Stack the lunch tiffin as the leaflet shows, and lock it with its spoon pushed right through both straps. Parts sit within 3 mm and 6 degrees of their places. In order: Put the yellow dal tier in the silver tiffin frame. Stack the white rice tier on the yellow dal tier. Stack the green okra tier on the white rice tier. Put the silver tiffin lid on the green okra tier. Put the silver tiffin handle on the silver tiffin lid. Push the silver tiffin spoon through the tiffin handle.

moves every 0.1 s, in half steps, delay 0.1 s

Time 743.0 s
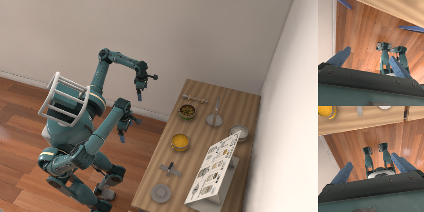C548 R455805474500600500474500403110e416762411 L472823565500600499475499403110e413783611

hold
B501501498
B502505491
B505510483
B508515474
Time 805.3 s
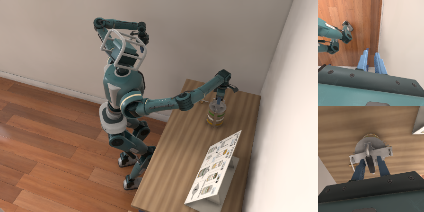C548 R592836560499600500474500404034e532787515 L465844705500600500552500585020e390780698

hold
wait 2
R500492500
R498484500
R495474505
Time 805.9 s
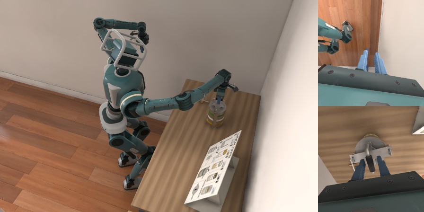C548 R592834560499600500474500404034e532786515 L465844705500600500552500585020e390780698

R492466511500500498500
R480460526499502492500e486470502
R464460540496502487516
R450470555495502483500
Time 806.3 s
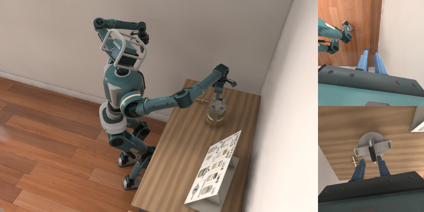C548 R587826566505600498473500404035e529781516 L465844705500600500552500585020e390780698

R440486569495502481500
R437506573492502479500
R437524573492502479500e488472524
R441540571494504479500
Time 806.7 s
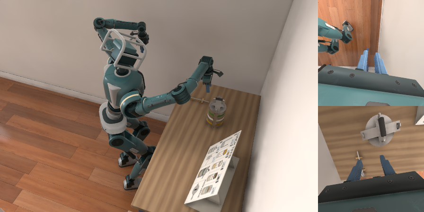C548 R574827581521598493471499404050e526774519 L465844705500600500552500585020e390780698

R444552566494504479500
R447562561495502481500
R449568559495502481500
R451572557493502481500
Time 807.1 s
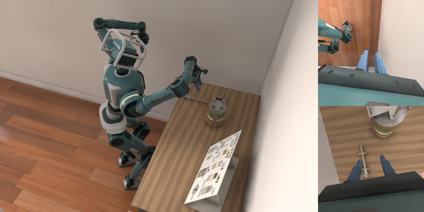C548 R562840596536592488469500405050e526772530 L465844705500600500552500585020e390780698

R453574557493502481500e496502586
R454576554495504481500
R456578552495504481500
R459574547495502481500
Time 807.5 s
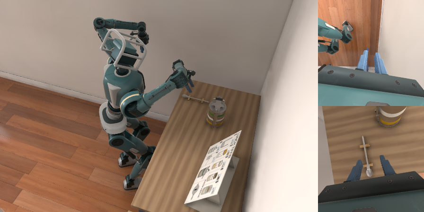C548 R551857608549585483467500406050e525775550 L465844705500600500552500585020e390780698

R466566542495502483500
R475550531496500488500
R481534521497500492500
R489516510
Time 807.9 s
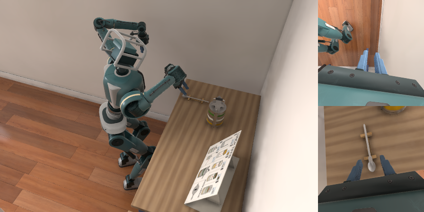C548 R545868615557580480467500406050e523780563 L465844705500600500552500585020e390780698

hold
hold
hold
R500514502
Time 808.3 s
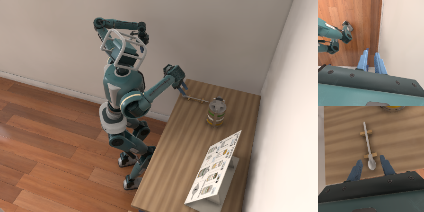C548 R545869615558579479467500406050e522781566 L465844705500600500552500585020e390780698

R501528504e510526509
R501544506e517544507
R501552506e521554507
R500544502e519548503
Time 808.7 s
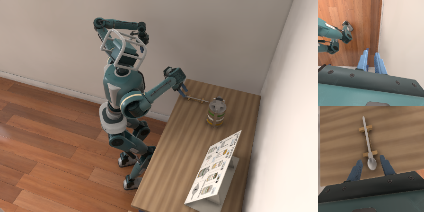C548 R545878616557579479467500406050e525790568 L465844705500600500552500585020e390780698

R500530500e512532500
R500516500e506520501
hold
hold
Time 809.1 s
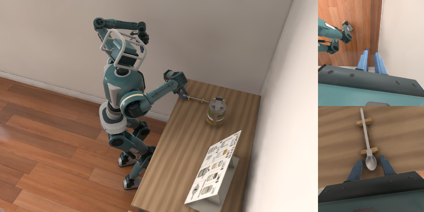C548 R545882616558579479467500406050e527795568 L465844705500600500552500585020e390780698

R498500500500500500460
R500500500500500500460
R500500500500500500460
R500500500500500500462
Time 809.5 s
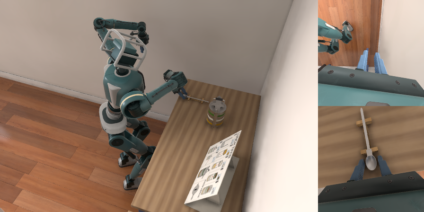C548 R545882616558579479467500406034e527795568 L465844705500600500552500585020e390780698

hold
hold
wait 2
R500492500
R500484498500502500500
